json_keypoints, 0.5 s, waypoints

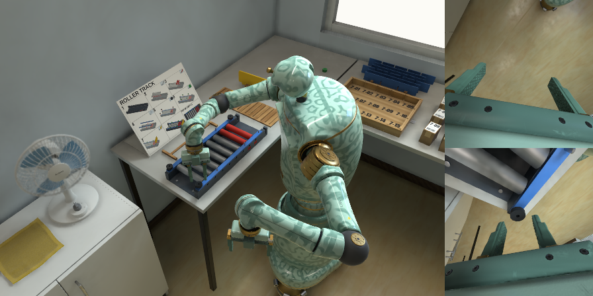R 520 56 904, -1 34 -94, -100 -2 0, 46. L 362 444 967, 1 -1 -100, -97 25 -1, 110. Base. Camera 450 1054 1998, -3 -73 -69, -100 8 -5
{"right": {"points": [520.9, 15.4, 1016.9, 553.1, 56.9, 904.1, 487.4, 55.6, 904.0]}, "left": {"points": [361.2, 444.7, 1087.1, 299.4, 460.2, 966.4, 425.3, 427.5, 967.9]}, "base": [0.0, 0.0, 0.000]}

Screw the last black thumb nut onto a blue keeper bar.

{"right": {"points": [458.9, -147.9, 1032.5, 490.3, -107.6, 919.1, 425.7, -119.3, 916.1]}, "left": {"points": [361.0, 443.9, 1087.5, 299.2, 459.4, 966.8, 425.0, 426.7, 968.2]}}
